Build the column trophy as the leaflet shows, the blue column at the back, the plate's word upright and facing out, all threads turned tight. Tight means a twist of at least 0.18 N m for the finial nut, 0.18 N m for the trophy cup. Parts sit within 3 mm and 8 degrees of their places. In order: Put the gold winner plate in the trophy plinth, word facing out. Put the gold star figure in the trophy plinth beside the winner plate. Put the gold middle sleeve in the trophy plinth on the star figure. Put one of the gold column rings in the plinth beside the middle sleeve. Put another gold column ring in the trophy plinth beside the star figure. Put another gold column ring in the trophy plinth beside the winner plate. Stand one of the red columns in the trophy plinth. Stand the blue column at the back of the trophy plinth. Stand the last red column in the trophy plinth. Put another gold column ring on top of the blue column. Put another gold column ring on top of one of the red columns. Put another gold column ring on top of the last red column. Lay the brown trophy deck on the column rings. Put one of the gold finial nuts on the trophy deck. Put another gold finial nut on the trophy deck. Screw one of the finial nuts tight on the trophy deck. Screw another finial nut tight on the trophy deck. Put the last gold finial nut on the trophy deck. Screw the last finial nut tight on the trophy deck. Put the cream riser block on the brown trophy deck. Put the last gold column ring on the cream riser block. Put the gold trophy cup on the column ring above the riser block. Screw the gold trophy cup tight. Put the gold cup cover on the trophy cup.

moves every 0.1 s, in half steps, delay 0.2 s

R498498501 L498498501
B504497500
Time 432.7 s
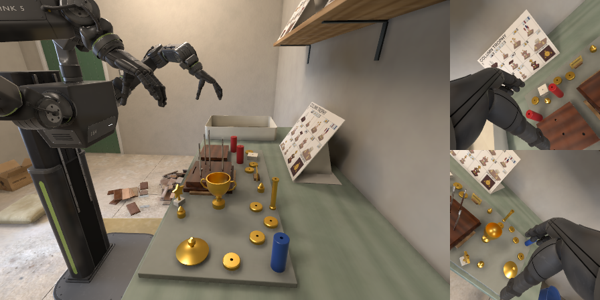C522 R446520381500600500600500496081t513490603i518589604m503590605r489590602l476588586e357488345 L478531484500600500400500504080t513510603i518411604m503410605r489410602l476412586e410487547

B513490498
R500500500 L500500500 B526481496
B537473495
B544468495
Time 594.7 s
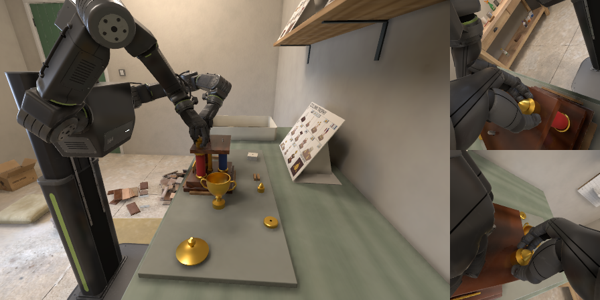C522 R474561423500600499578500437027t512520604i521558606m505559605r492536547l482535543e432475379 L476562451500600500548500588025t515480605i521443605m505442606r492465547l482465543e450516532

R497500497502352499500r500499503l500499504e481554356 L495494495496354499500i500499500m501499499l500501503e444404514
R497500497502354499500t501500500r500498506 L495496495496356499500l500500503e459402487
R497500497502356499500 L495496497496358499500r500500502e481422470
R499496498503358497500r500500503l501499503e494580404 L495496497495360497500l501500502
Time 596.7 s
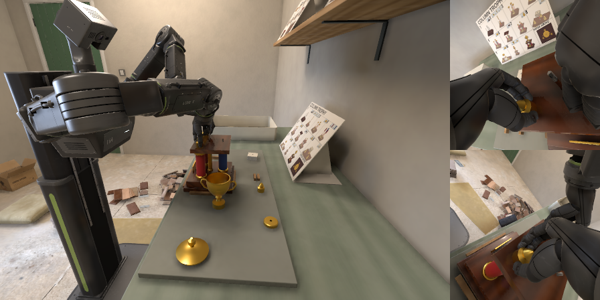C522 R473562422500600498482502598020t512525603i520557605m505558604r492534553l483533548e439513340 L476561450499600500406499465017t514474604i520446605m505443605r492466553l482467547e437475503

R498496499504634499500m500492498r500500498l500500498e457382541 L499498502497636497500t498485495r500500498e497598638
R496498499504630499500r500500498e483424542 L499498504498634499500
R498498499503632497500r500500498l500501499 L501498502497632497500r500499498l500499498e499590587
R499498498503634497500e521462567 L502498501497634497500
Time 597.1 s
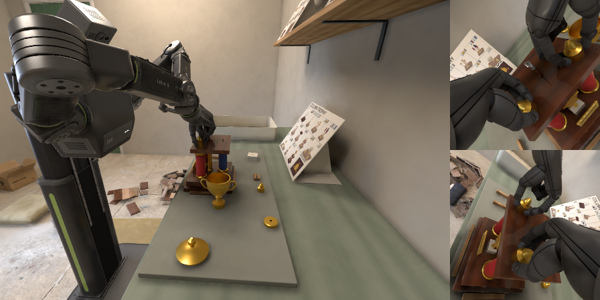C522 R473562423499600498554502584020t513525603i520556605m505556604r492534550l483533545e430495340 L475561450498600501408498539017t514475604i520447604m505443605r492467550l482467545e438487527

R500496500501636496500 L504496499495634497500
R500496500501642496500r499501499l500501499e530452616 L504496499495640497500
R500498500499648496500e522440645 L506498498496648499500t497485495i499505499m500507498r500499499l500499500
R499498498499652496500e509436666 L503498497494654502500
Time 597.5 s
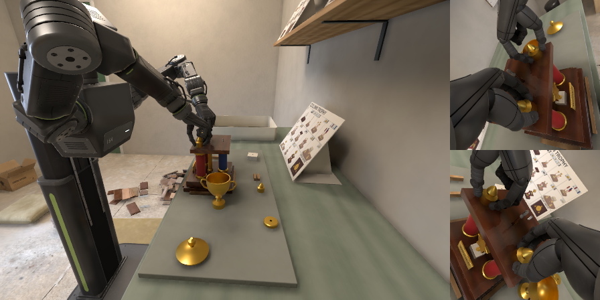C522 R473562423498600499596502529020t513525603i521556605m505557605r492534549l482533544e431487349 L475562451499600502455498589017t515475604i520447604m505444605r492466548l482466543e439500538

R499498496499652496500t501512497i499493499m500493498r500501499e496444671 L503496495494656502500t496487496i499504499m500505498
R499498496499618496500t500505499i499497499m500497499e490460636 L502496493492622502500t498494498i500502499m500502499
R499498496499574498500t500501500i500501500m500501500r500499500 L502498493494576502500t500501500i500500499m500500499r500501501l500501500
R497498497t501500500i500502500m500502500r500499501 L500498492t499502500i500500499m500499500
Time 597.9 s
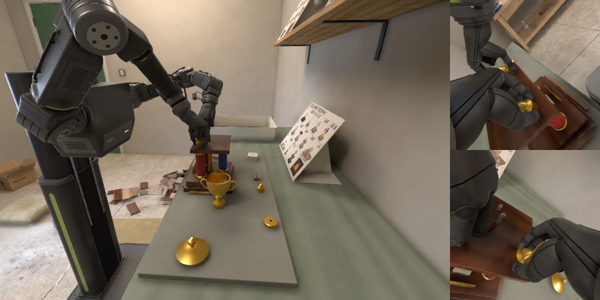C522 R473562423499600500588501453020t513524604i521555605m505556605r491535548l482534543e433478372 L475561451501600502531498595017t516475604i520446605m505444605r492465547l482465543e447513534

R497498497500508500500t501499500i500503500m500502500 L498498492500508500500t498502500i499499500m500498500
R497498497500464500500t501499499i500503500m500503500 L498498494500466500500t498501500i499498500m500497500
R498500499500416500500t501499499i500503500 L499498498500418500500t498502499i500497500m500497500
R498500499500376500500e497524378 L498498499500378500500e445462563
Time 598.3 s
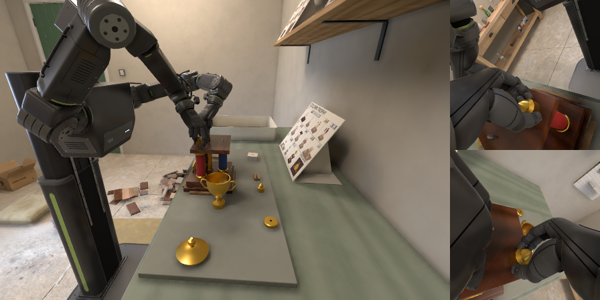C522 R473561423500600500569500427024t512522604i520557605m505558605r492534548l482534543e432475382 L476561451500600500559500581023t518479604i520445604m505443605r492466548l482466543e452516529

R496498499500356500500 L496498499500356500500
R495498497500352500500 L495496497498352501500t498501501i500498501r500500502l501501502e435416537
R495498497501354498500t499499500r500500501l500500501 L495496495496356499500t498501501i500498501l500501503
R497498497501358498500t499498501r500500503l501498502e478554377 L495496497496362499500t498501501i500498501m500499501r500500504e459408488
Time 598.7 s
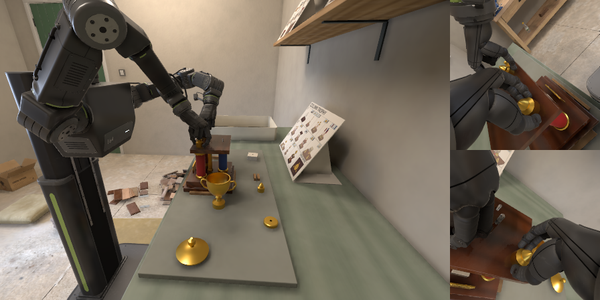C522 R474562423499600500596501470028t513520603i520560605m505560605r492534548l482534543e431477368 L476562451500600502512498599027t516481604i520442604m505440605r492466548l482466543e445512537

R497498497502360499500m500501500r500499503l500499504 L495496497496364499500t498501500l500500504
R499498498503362497500i500501500r500500505e495574408 L495496497496366499500i500499500
R500498500503364497500t500499500l500500502 L499496498497366497500r500500502l501500503
R504496499505366496500l500500501 L501496498499366496500
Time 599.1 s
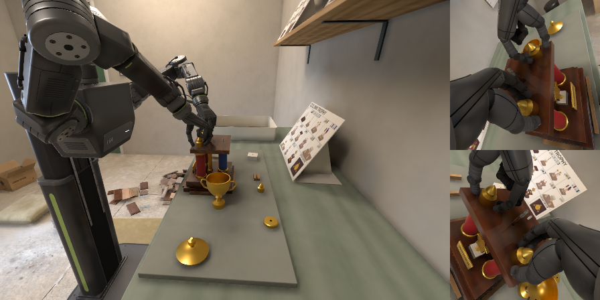C522 R473562423498600498589502545030t513518604i520560605m505560605r492534551l482533545e429485349 L476562451499600502440498580030t514482605i520440606m505439605r492466552l482467547e438498537

R504496499506362498500r500500502l500500501 L501496498501360496500r500500502e528440382
R501498498504354501500l500500501 L501496498501354496500e515422351
R498498501505348503500l500500501 L499496498503348497500e490404316
R496496501507346502500t500501500i499499500m500499500l501500502 L498496501503348497500t500498500i500502500m500502500e482416314
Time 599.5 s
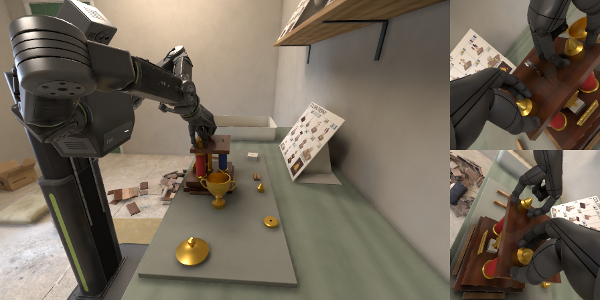C522 R474562423500600497539503592032t513518604i520561605m505561605r492534554l482533548e432500338 L476562450498600499402498522031t513483604i520439605m505439606r492466554l482467550e440489525

R495496504507378504500t500507500i499493500m500493500 L498494501503380497500t500493500i500507500m500505500
Rt500506500m500494500 L497496503t500490500i500506500m500505500
Rt500504499i500499499m500499499r500500499 Lt500496500i500505500m500501500
R497498503500492500500t501508498i500498499m500498498r500500498l500500498 L497498503502492499500t500496500i500501500
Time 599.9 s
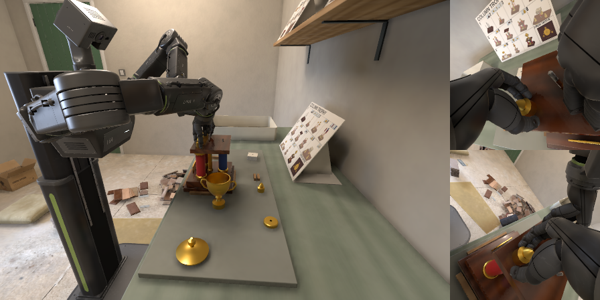C522 R474562422501600498463502593028t513519604i520559605m505560605r492534555l482533550e442514343 L476562450499600498415498448026t513480604i520442605m505440606r492466555l483467550e439476500

R496498501500534500500t501513496i499495498m500495498r500500497 L496498501502534499500t500496498i499503499m500504498
R496498501499582498500e461472457 L496498501502582499500t501489496i499506498m500508497r499500498l500500498e491504565
R496498501499622498500t501514496i499492498m500492498r500500498l501500498 L497498503499622498500t501488496i499507498m500509497
R496496501499644498500r500500498e431416455 L496498501499644498500t500488496r500500498l500500498e495542645
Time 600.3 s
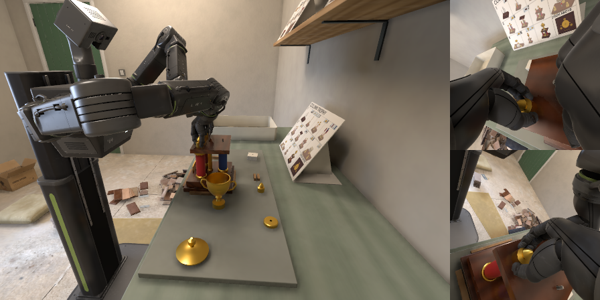C522 R474562422500600500453500588021t513524603i520557605m505558604r492534554l482533548e443516344 L476561450500600499421499439020t513476605i520445606m505441606r492466555l483467550e439475497

R499496502504646499500m499491497r500500498l500500498 L496498501499646498500t500486495i499506498r500500498l500500498e499568660
R499496502506642498500t502512496r500500498l500500498 L499498502499642498500t499484495i499507498m500509497r500500498e502592657
R498496501506634498500r500500498e453376540 L499498502498636499500r500500498l501500498
R498498499504630499500e479418545 L501498502498634499500r500500498e497600617
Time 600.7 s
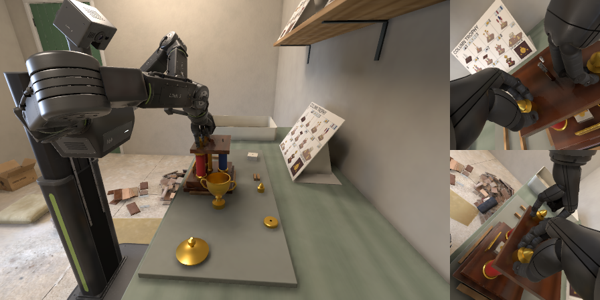C522 R473562423500600497519503598020t513525603i520557605m506557604r492533551l483533546e434505338 L476562450499600500400499502017t514475604i520447605m505443605r492466552l482467547e438480515

R498498499504630499500t500514496m500493498r500501498l500501498e504450551 L501498502497632497500r500500498l500499498
R499496498503634497500 L502498501497632497500
R499496498501636496500 L504496499495634497500r500499498l500500498
R500496500501642496500e530450616 L504496499496640499500
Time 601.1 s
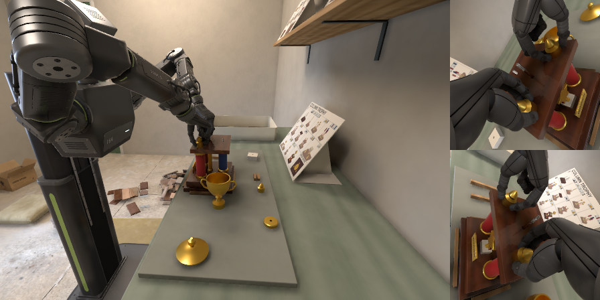C522 R473562423498600498578502562020t513525603i520557605m505557604r492534549l482533545e429490343 L475562450498600501426498567017t514475604i520447605m505443605r492466550l482467545e438493534

R502498499499648496500r499501499l500501499e522440645 L503498497494646500500
R501498498499652496500e509436666 L503498497494652502500e563580460
R499498496499654496500e498442671 L503498495494656502500t496484494m500507497r500499499l500499500
R499496496499624496500e489458640 L502496493494626502500
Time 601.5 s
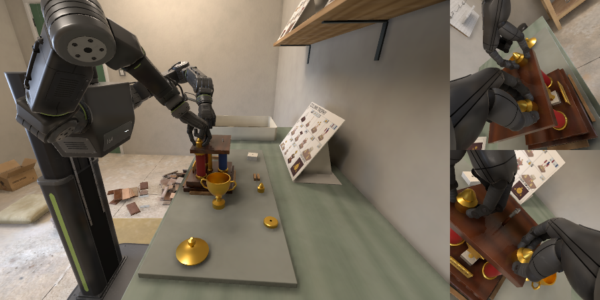C522 R473562423499600500600501493020t513525604i520556605m505557605r492534548l482534543e433483358 L475562451500600503489497599017t516475604i521447605m505444605r492466548l482466543e442508538

R497496497499578498500 L500496492494582502500
hold
hold
R496498495500504500500 Lt494484495m500507498r499499499
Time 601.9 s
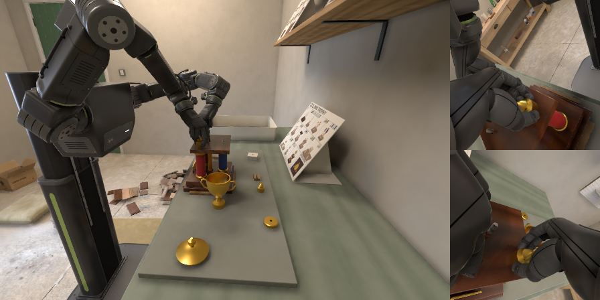C522 R474562423500600500572500431020t513524604i520556605m505556605r491535547l482535543e432476380 L476562451500600500555500583017t516475604i521446605m505444605r492465547l482466543e451515530

hold
Rt501512496i499494499r500501500 Lt495486495i498506498m500506498
Rt500506499i500497500m500496499 Lt498493498i499503499m500503499
Rt500499500i500500499m500501500r500499500 Lt501500500i500499500m500500499r501501500
